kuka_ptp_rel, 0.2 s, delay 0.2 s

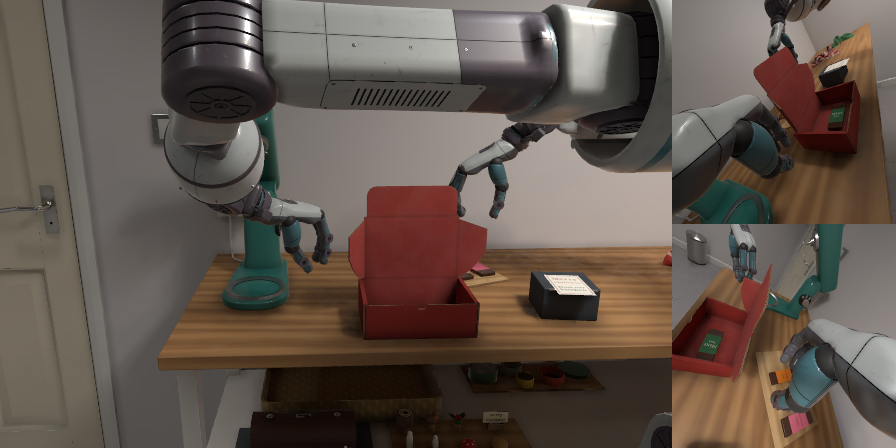R joints 85 19 -84 106 68 -60 17, 550 216 218, 1 -1 -100, 33 95 0, 53, tips 21 21 153, 30 95 154, 6 95 154. L joints 80 105 -101 100 157 -48 -99, 400 601 150, 20 -24 -95, -60 74 -31, 15, tips 21 -40 154, 30 -76 154, 6 -76 154. Torso joints 562. Base. Camera -644 579 506, 97 -2 -26, -3 -100 -1

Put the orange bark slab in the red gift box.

R: PTP_REL {A1 -1.29, A2 -2.62, A3 0.26, A4 -6.68, A5 7.12, A6 -0.41, A7 -14.87}
R: GRIP(55.1)
L: PTP_REL {A1 0.01, A2 -0.01, A3 -0.03, A4 -0.05, A5 0.05, A6 -0.04, A7 -0.06}
L: GRIP(15.8)
